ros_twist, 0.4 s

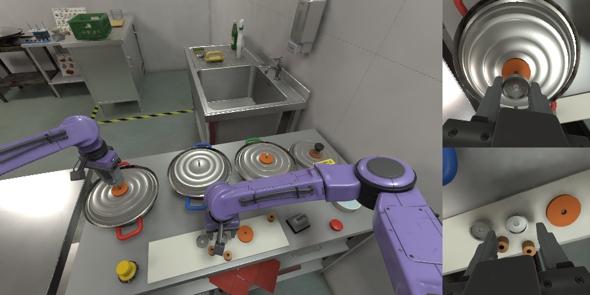R 378 -15 58, 0 0 -100, 6 -100 0, 59. L 531 345 163, 0 0 -100, -26 -97 0, 41. Base. Camera 132 -3 684, 72 -3 -70, -4 -100 0

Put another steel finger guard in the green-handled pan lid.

right_twist: {linear: {x: 0.000, y: -0.002, z: -0.071}, angular: {x: 0.00, y: 0.00, z: 0.00}}
right_gripper: {position: 0.059}
left_twist: {linear: {x: 0.000, y: -0.002, z: -0.031}, angular: {x: 0.00, y: 0.00, z: 0.00}}
left_gripper: {position: 0.031}
cmd_vel: {linear: {x: 0.000, y: 0.000}, angular: {z: 0.000}}
